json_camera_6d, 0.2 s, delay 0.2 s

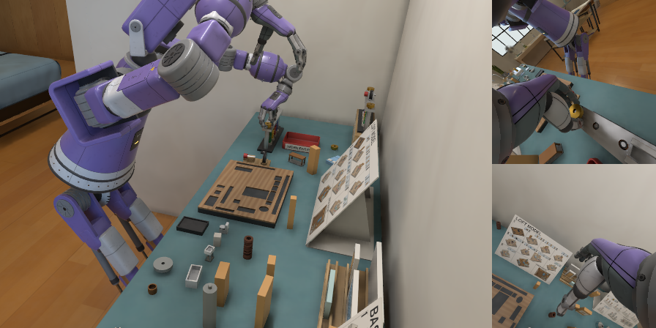R 76 -249 998, -5 88 47, 96 17 -21, 96, tips 15 -12 123, 21 106 124, 4 106 125, -13 107 122. L 91 -165 1657, -6 88 47, 74 -28 61, 27, tips 15 -26 124, 25 -68 126, 6 -67 125, -10 -43 56. Base. Camera 1552, 6 -88 -47
{"right": {"position": [0.076, -0.249, 0.998], "rotation": [0.267, -0.443, 0.856, 0.962, 0.173, -0.210], "gripper": 0.096, "thumb": [0.015, -0.012, 0.123], "index": [0.021, 0.106, 0.124], "middle": [0.004, 0.106, 0.125], "ring": [-0.013, 0.107, 0.122]}, "left": {"position": [0.091, -0.165, 1.657], "rotation": [-0.672, -0.385, 0.633, 0.738, -0.283, 0.612], "gripper": 0.027, "thumb": [0.015, -0.026, 0.124], "index": [0.025, -0.068, 0.126], "middle": [0.006, -0.067, 0.125], "ring": [-0.010, -0.043, 0.056]}, "base": [0.000, 0.000, 0.000]}

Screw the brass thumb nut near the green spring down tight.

{"right": {"position": [0.076, -0.249, 0.999], "rotation": [0.267, -0.443, 0.856, 0.962, 0.173, -0.210], "gripper": 0.096, "thumb": [0.015, -0.012, 0.123], "index": [0.021, 0.106, 0.124], "middle": [0.004, 0.106, 0.125], "ring": [-0.013, 0.107, 0.122]}, "left": {"position": [0.091, -0.165, 1.657], "rotation": [-0.970, -0.160, 0.183, 0.237, -0.444, 0.864], "gripper": 0.038, "thumb": [0.015, -0.020, 0.124], "index": [0.024, -0.074, 0.126], "middle": [0.006, -0.073, 0.125], "ring": [-0.010, -0.042, 0.061]}, "base": [0.000, 0.000, 0.000]}
